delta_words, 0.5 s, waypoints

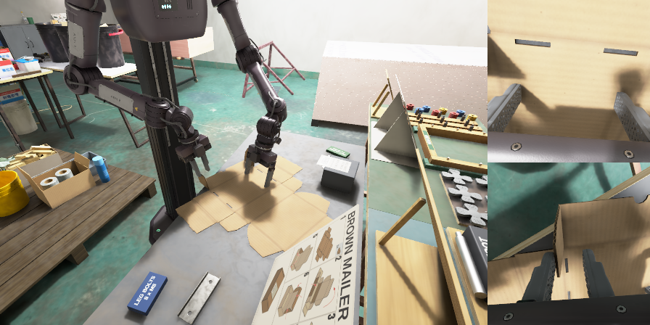R -150 527 726, 23 97 -2, 72 -16 67, 29. L 52 589 765, -17 97 -15, 67 0 -75, 100. Base. Camera 605, 0 56 83, 100 0 0

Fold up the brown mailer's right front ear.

R right 31 down 12 away 27 tipnear 2 tipright 1 close 13 L down 9 away 1 tipaway 0 B500500500
